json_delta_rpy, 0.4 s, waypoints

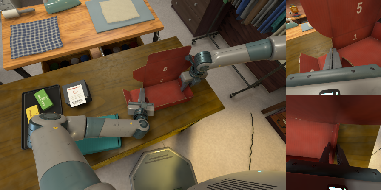R 544 -158 25, 0 0 -100, 7 -100 0, 23. L 568 98 38, 88 -25 -40, -27 -96 1, 2. Base. Camera 214 212 781, 40 -14 -91, -21 -98 5

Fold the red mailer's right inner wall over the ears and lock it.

{"right": {"position": {"x": 0.0, "y": -0.2, "z": 35.7}, "rotation": {"roll": -0.1, "pitch": 0.0, "yaw": 0.0}, "grip": 0.22}, "left": {"position": {"x": 0.1, "y": 0.4, "z": -0.3}, "rotation": {"roll": 0.1, "pitch": -0.1, "yaw": 0.1}, "grip": 0.00}, "base": {"forward": 0.0, "left": -0.1, "turn_left": 0.0}}
